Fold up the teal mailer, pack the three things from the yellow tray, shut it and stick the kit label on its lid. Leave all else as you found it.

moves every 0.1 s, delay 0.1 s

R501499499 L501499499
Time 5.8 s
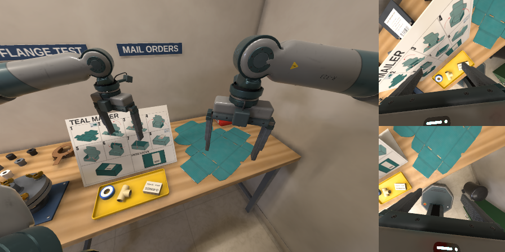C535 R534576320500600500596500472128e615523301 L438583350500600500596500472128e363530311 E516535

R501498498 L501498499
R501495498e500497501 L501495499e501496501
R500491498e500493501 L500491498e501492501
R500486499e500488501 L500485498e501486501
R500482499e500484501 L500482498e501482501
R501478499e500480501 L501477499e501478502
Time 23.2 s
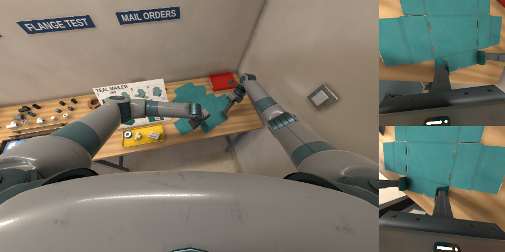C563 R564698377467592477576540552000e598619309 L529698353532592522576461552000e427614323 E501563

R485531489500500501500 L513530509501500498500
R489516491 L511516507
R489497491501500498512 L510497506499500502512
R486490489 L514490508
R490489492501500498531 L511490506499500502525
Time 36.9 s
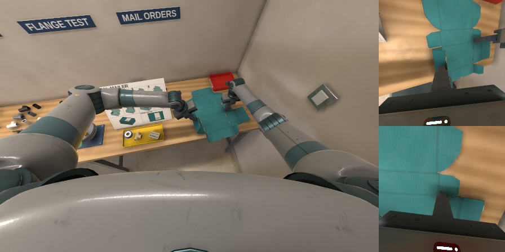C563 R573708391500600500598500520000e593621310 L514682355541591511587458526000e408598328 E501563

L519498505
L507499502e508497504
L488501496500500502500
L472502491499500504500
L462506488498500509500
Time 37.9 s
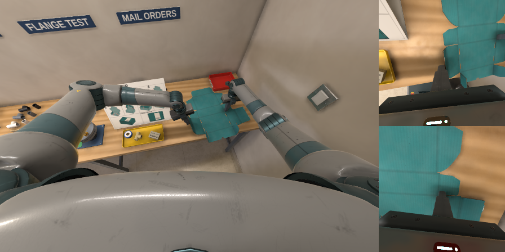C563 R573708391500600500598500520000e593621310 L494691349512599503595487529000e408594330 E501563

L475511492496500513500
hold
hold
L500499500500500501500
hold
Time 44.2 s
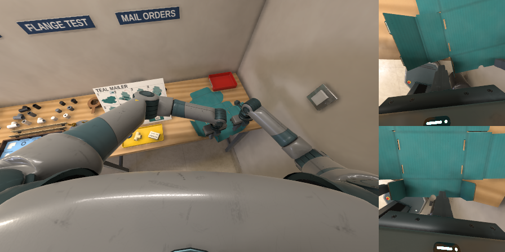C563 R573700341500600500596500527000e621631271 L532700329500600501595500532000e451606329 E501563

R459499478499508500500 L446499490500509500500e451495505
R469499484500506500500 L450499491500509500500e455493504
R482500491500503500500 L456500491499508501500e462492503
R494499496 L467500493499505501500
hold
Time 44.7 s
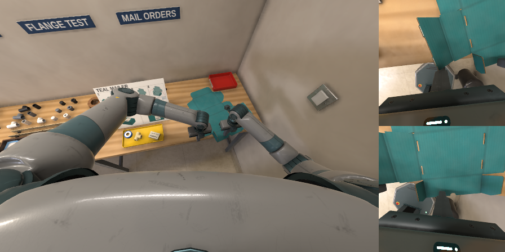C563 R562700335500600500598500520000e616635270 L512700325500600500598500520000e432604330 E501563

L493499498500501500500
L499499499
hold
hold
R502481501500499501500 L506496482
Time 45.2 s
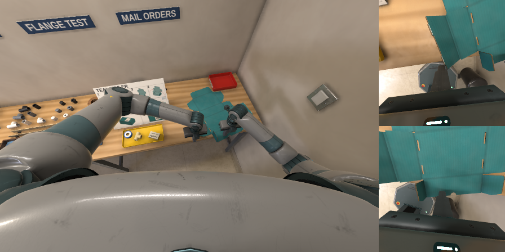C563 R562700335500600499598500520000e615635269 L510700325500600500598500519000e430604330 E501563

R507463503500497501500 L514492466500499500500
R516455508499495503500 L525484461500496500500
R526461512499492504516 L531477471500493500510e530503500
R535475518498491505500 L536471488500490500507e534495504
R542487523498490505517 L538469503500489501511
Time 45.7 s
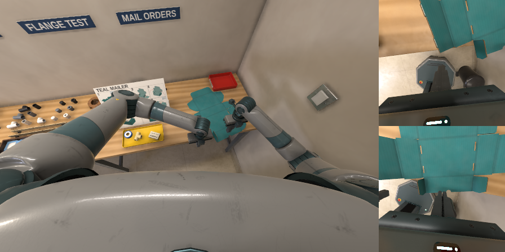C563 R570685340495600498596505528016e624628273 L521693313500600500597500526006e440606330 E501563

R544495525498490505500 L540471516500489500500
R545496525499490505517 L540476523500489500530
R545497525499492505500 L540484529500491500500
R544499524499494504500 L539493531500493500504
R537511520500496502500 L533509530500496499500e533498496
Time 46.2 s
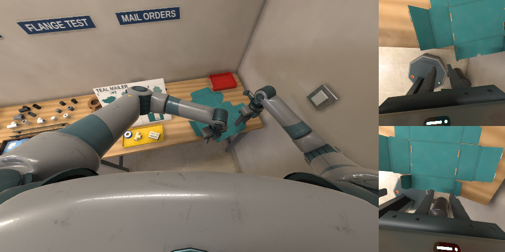C563 R588684350488599494591513540050e632619277 L537684322499600500592501540040e456602331 E501563

R528525515 L525525524500498499500e528505492
R513540507 L514540516e520514488
R502545502 L504545508e514519485
R497533498 L498534503
L497517500
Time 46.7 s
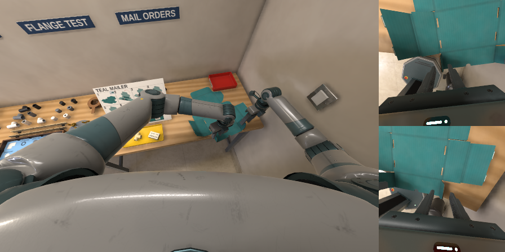C563 R597699355487599494590515542050e628621278 L545699331499600499591501542040e464607326 E501563

R498503498 L499504499
hold
hold
hold
hold
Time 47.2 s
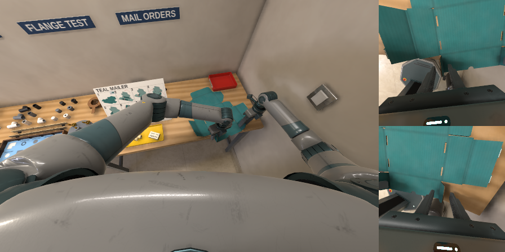C563 R596700355487599494590514542050e628622277 L545700331500600500591500542040e464608325 E501563

R497498498501500496500
R495498497503500493500 L499498500
R493498496504500490500
R493498497504501491482 L499498500500500500487
R493498497503501493500 L500499500
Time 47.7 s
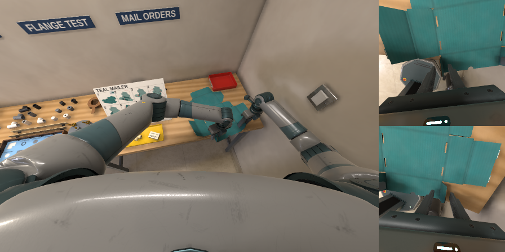C563 R595700354498600499591502542034e628623276 L545700331500600500591500542027e464608326 E501563

L501499500
R497499498
hold
hold
R499499499500500500482 L499499499501500500487
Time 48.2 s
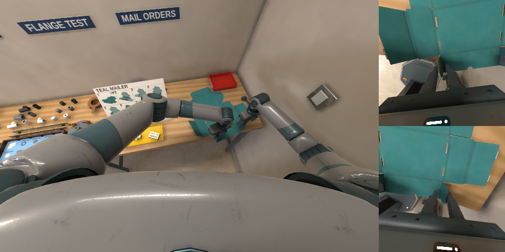C563 R594700354500600500591500542032e627623276 L546700331500600500591500542027e465607325 E501563

hold
hold
hold
R499498499500500500486 L499499499500500500486
hold
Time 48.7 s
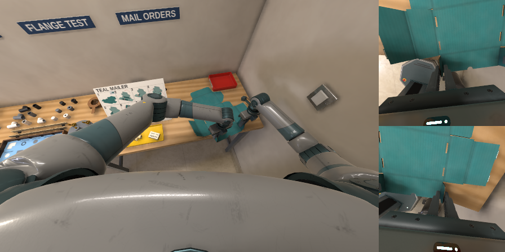C563 R594700354500600499591500542002e627623276 L546700331500600500591500542002e465607325 E501563

R498498499 L497499499
R490499494501502500500 L488499497500502500500
R480499488501504500500 L477499495500504500500
R470499482501506500500 L465499492500507500500
R463498478500508500500 L457499491499508500500e461498509
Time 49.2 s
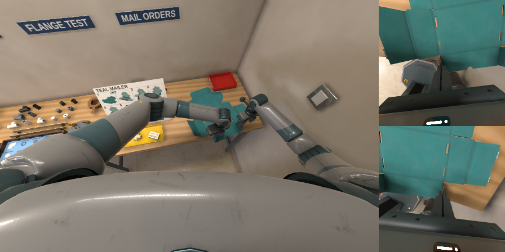C563 R588700350500600500592500538002e626625274 L540700330500600501592500538002e458608327 E501563

R458498476500509500500 L452499490499509500500e456496509
R456499474500509500500 L450499490499509500500e455495507
R456499475500509500500 L451499490499509500500e456495504
R458499476500508500500 L454499490499508500500e459494503
R463499479500507500500 L459499492499507501500
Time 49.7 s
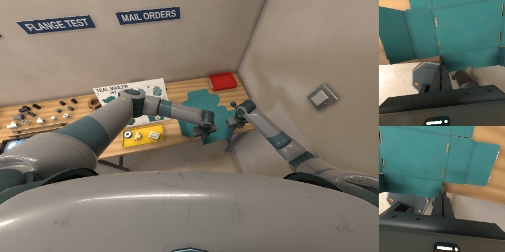C563 R568700339501600499597500524002e619633271 L517700326500600500597499524002e438606330 E501563

R469499482500506501500 L466499493500506501500
R480499489 L478499496500504500500
L489499498500502500500
R497499498501501500500
hold
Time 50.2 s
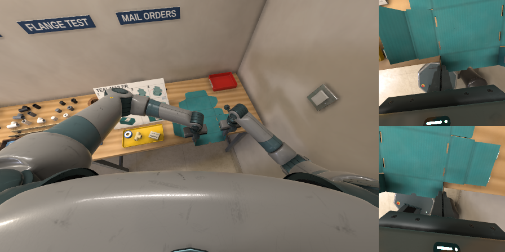C563 R562700335500600499598500519002e614636269 L510700325500600501598500519002e430604330 E501563

hold
hold
hold
R495499502500500501524
R491499503500500503540
R483498502499500508534
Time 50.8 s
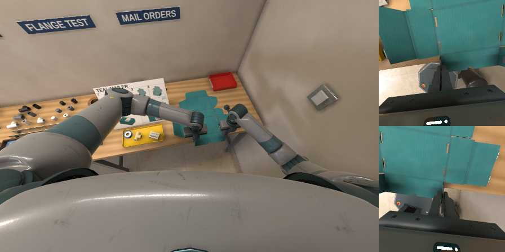C563 R560700336497600499598503519044e614637269 L510700325500600500598500519002e430604330 E501563

R478498498497501514508
R473499495496501518500
R472501493496500521500
R474506494496500522500
R479510495497500521500
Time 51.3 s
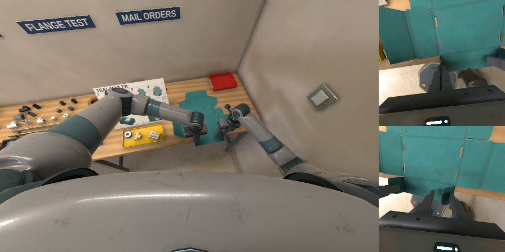C563 R550700335472596494594528518049e613638266 L510700325500600500598500519002e430604330 E501563

R486509497498500515500 L500499499
R494503498499500506500
R503494500501500495500
R511489501503500485495
R521488503504500480500
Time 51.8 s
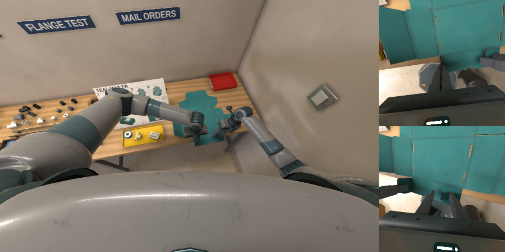C563 R549701334467594493593534518044e613638265 L510700325500600500598500519002e430604330 E501563

R528487505504500478500
R530475505504500482500
R529461504503500485500
R534458506502500488500
R541467509502500489496
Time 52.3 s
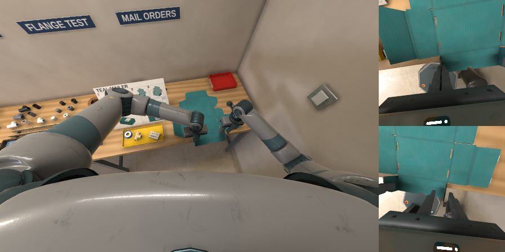C563 R562689337493600499598507519044e618634271 L510700325500600500598500519002e430604330 E501563

R548482516
R549495522500500496483
R545506530
R539514537500500499485
R533518541
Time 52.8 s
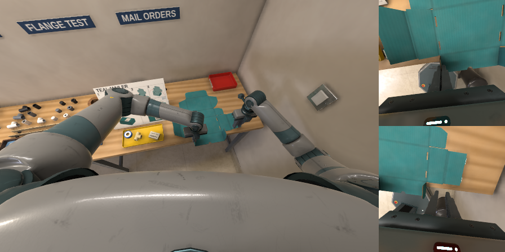C563 R583688350500600499598500519005e625626275 L510700325500600500598500519002e430604330 E501563

R530519543501500500495
R529520544
R528523543
R524531537
R517537529
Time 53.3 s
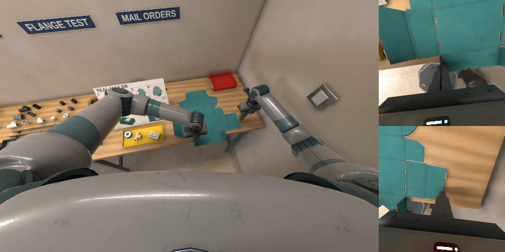C563 R596700368499600499598501519000e620623286 L510700325500600500598500519002e430604329 E501563

R508532517
R502521507
hold
R498503499
R498500499
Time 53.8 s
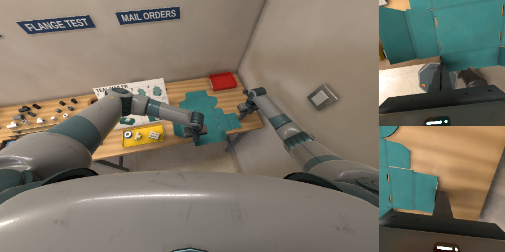C563 R598707371500600500598501519000e616625289 L510700325500600500598500519002e430604330 E501563

hold
hold
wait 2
R494499498
R490499497
R487499497500500499500
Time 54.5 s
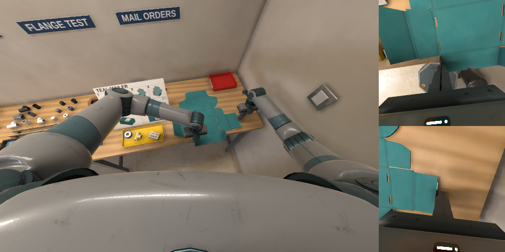C563 R596708371500600500598500519000e615625289 L510700325500600500598500519002e430604329 E501563

R489499497
hold
R496498498
R497492498
R496486498
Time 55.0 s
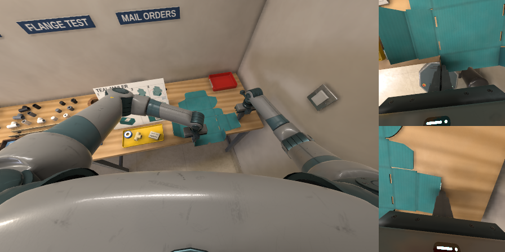C563 R594707371501600500598499519000e615626289 L510700324499600500598501520002e431604330 E501563

R494483498
R493484498 L501499500
R492486498
R491486498
R491487497
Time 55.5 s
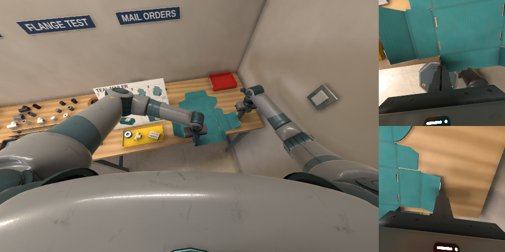C563 R592701370501600500598499519000e616625289 L510700324499600500598501520002e430604329 E501563

R490487497500500501500
R489487497499500505500
R487487497498500509500
R486491497497500513500
R485496496497500515500
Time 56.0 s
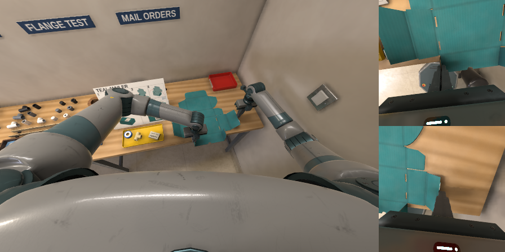C563 R588696370493600498598508519000e617624289 L510700324499600500598501520002e430604330 E501563

R486496496497500518500
R486491496496500520500
R485484496496500521500
R482478496496500520500
R478475495498500515500
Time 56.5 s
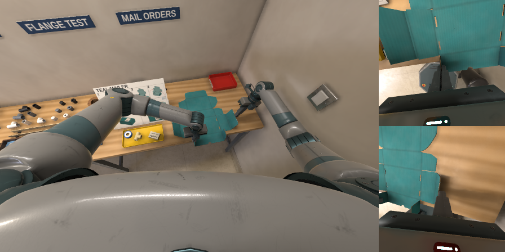C563 R582691368465593493592536518000e618624289 L510700324499600500598501520002e430604329 E501563

R474474494499500509500
R470477493500500503500
R468481493500500500500
R466486493500500499500
R466490493
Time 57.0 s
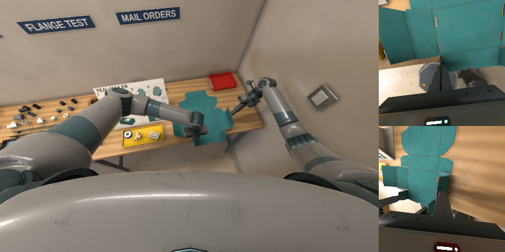C563 R571683366458591492589542517000e616625288 L510700325500600500598500520002e430604329 E501563

R467494493
R472498494
R485500496
R501501499500500500500
R525501504500500497500
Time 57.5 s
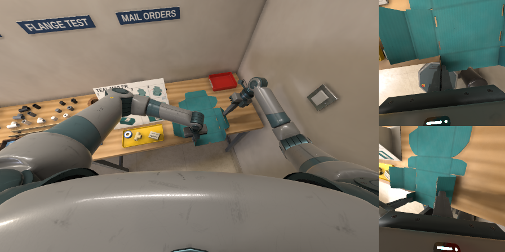C563 R561681364459591492589542517000e613627288 L510700325500600500598500520002e431605329 E501563

R542503507501500494500
R548507508502500488500
R546514508504500483500
R544523508505500479500
R544529508505500477500
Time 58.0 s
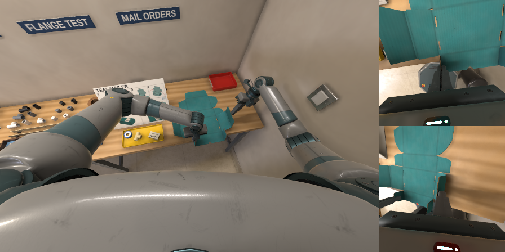C563 R580686368476597495595524518000e618623289 L510700325500600500598500520002e430604329 E501563

R541526507504500477500
R534518510504500480500
R517513530503500487500
R498513552
R481516562
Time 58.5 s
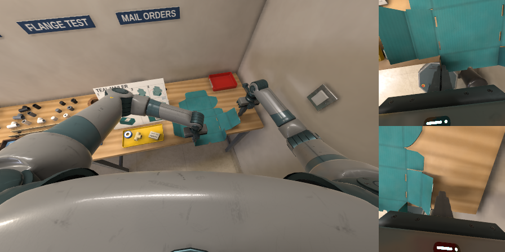C563 R592696379501600500598500519000e613621297 L510700325500600500598500519002e430605330 E501563

R469519558500500500500
R456524533
R444528504
R455525487
R478515488
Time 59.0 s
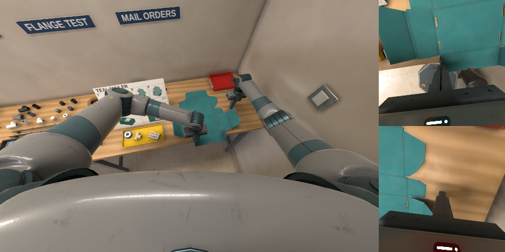C563 R576706391501600499598500519000e593621309 L510700324500600500598500519002e431604329 E501563

R498505496
hold
hold
R500499500
hold
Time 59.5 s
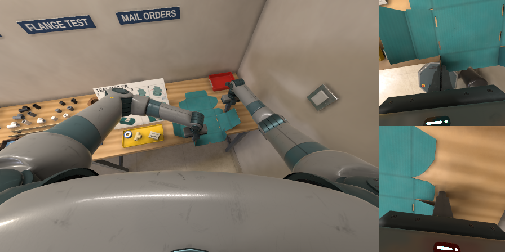C563 R574709390500600499598500519000e592622309 L510700325500600500598500519002e430604329 E501563

hold
R495499498
R489500497501500501500
R483500495
R482500495
hold
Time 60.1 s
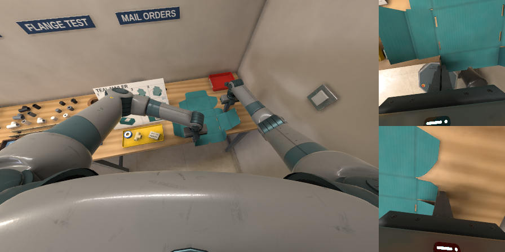C563 R569709389500600500598500519000e591623308 L510700324500600500598500520002e430604329 E501563

R494500498
R497495498
R498487498
R497482498
R495480497
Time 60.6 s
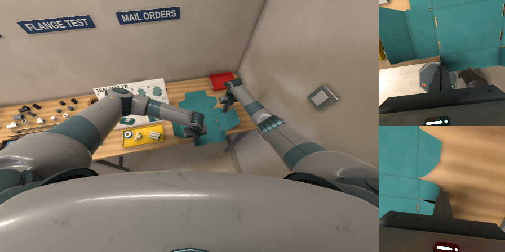C563 R569706389500600501598500519000e592623308 L510700324499600500598501520002e431604329 E501563

R494482497
R493483497
R491485496
R490485496
R489489496499500504500
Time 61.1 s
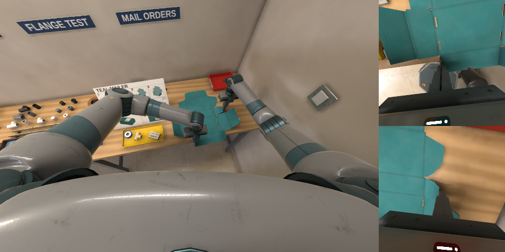C563 R566699388500600501598500519000e594622307 L510700324499600500598501520002e431604329 E501563

R487493496498500509500
R478495495497500515500
R466495492496500520500
R459496491496500523500
R460498491496500523500
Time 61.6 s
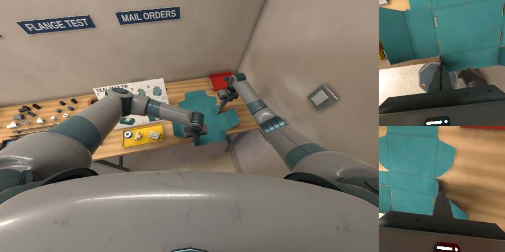C563 R556696386478597496596523519000e593624306 L510700324500600500598500520002e430605329 E501563

R464507492496500521500
R467517493497500518500
R474526494498500511500
R481532496500500503500
R486521497501500498500
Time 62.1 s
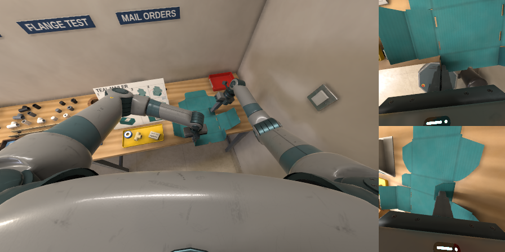C563 R542706384456590492588544517000e586626307 L510700325500600500598500520002e430604329 E501563

R487502496501500497512
R485491495
R483489495500500499536
R494487499498500493500
R509485505495500485512
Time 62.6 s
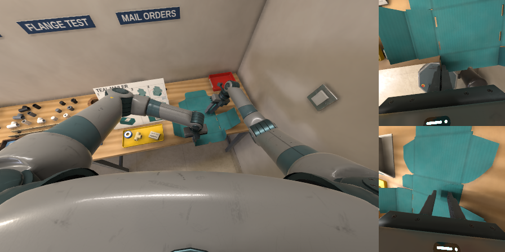C563 R537703383460591492590540517036e584627306 L510700325500600500598500520002e431605329 E501563

R518484509493499479500
R521490509493499478500
R521495507493498480500
R523497507494498481500
R525498507494497481500
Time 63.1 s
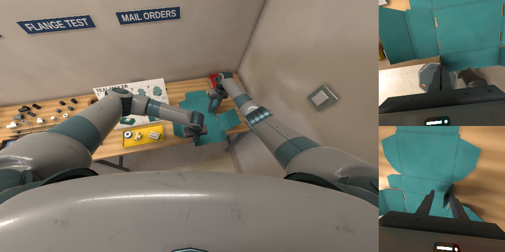C563 R546700387490598481598513516048e576617318 L510700324500600500598500519002e431604329 E501563

R528500508494497482497
R521500505495497487500
R508498501498499495495
R498497496501500501500
hold
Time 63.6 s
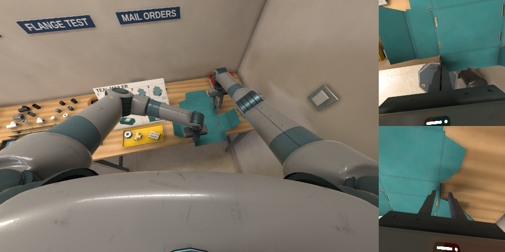C563 R553700389505597476598499519040e567608325 L511700324500600500598500519002e431604329 E501563

R499498496
hold
hold
hold
hold
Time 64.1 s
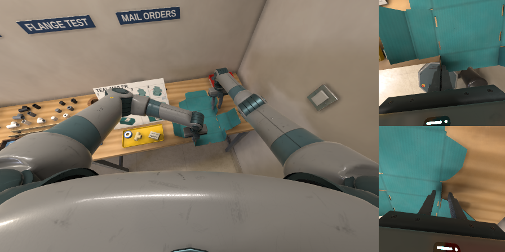C563 R552700389504597476598500519040e569609325 L511700324500600500598500519002e431604329 E501563

hold
R500498497
hold
R500498497
hold
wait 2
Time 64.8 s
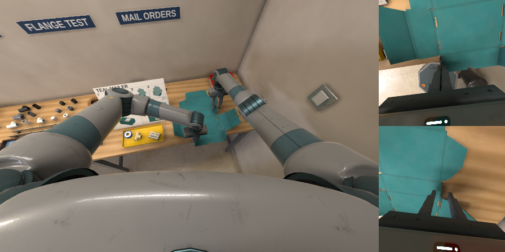C563 R552700388504597476598500519040e569610324 L510700324500600500598500519002e431604329 E501563

R499498498500500500474
R498498498500499499460 L500499499500500500518
R497498498
L499495499
R498499497 L499477500
L497457504e493476513
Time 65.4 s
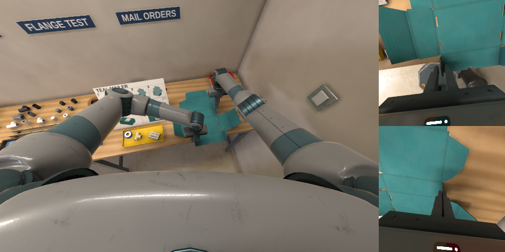C563 R552700388505597476598499520002e568609324 L510698324500600500598500519020e430603330 E501563

L491450518e487467516
L483457533500500500493e481465515
L476470546
L472480553499500500495
L470486555
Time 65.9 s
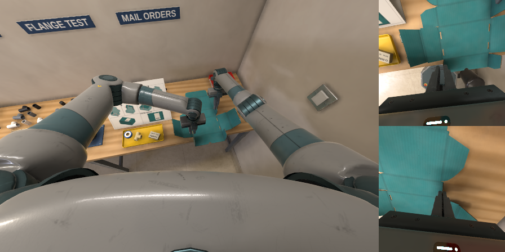C563 R552700388505597476598499520002e568610324 L503681339500600500598500519005e421590335 E501563

L468490555500500500495
L464497553e480485501
L461504550
L458511547
L459518543
